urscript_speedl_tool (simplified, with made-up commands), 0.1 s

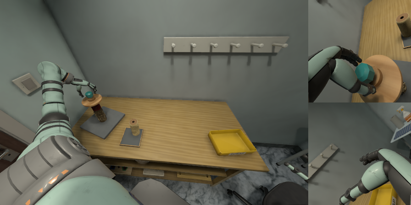R 456 368 116, -23 -11 97, 97 4 24, 81, tips 13 -10 103, 18 89 104, 3 90 105. L -425 388 523, 0 100 0, -86 0 -52, 60, tips 13 -3 104, 18 -75 105, 3 -75 105. Base. Head 33 40. Camera 677, -1 67 74, 100 2 0

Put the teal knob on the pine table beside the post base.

right: speedl(in_tool([0.000, 0.000, 0.000, 0.00, 0.00, 0.00]), a=5)
right: rq_move(0)
right: set_thumb([0.000, 0.000, 0.000])
right: set_index([0.000, 0.000, 0.000])
right: set_middle([0.000, 0.000, 0.000])
left: speedl(in_tool([0.003, -0.001, 0.000, -0.01, 0.01, -1.57]), a=5)
left: rq_move(93)
left: set_thumb([-0.001, -0.045, 0.000])
left: set_index([0.000, 0.046, 0.000])
left: set_middle([0.000, 0.046, 0.000])
set_base([0.000, 0.000, 0.00])
set_head([0.00, 0.00])
